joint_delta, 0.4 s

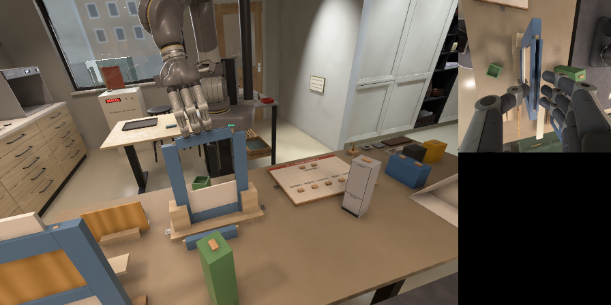R joints -10 1 -9 113 -3 65 -48, 537 61 356, 19 21 -96, 89 38 26, 20, tips 0 -21 174, 30 22 178, 0 22 177, -30 22 178. Torso joints 884. Base. Camera 1051 260 554, -86 -19 -47, -16 98 -9

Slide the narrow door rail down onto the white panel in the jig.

R475446530573448412615505t500496501i500501500m500501500r500501500
